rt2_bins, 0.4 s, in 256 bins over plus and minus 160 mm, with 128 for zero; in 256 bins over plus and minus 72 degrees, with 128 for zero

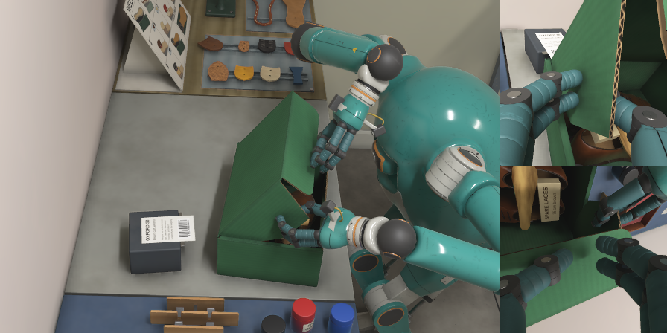R 422 235 276, 58 30 -76, 5 92 40, 20, tips 0 -18 145, 12 19 147, -12 19 147. L 498 306 189, 70 -64 -32, -60 -77 22, 1, tips 0 8 146, 12 -9 147, -12 -11 146. Base. Camera 833 1269 1231, -19 -72 -67, -98 21 5

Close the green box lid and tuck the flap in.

0 128 128 128 128 128 128 200 128 127 127 128 128 128 128 128 128 128 128 128 128 128 128 206 128 138 128 128 119 128 128 119 128 128 128 128
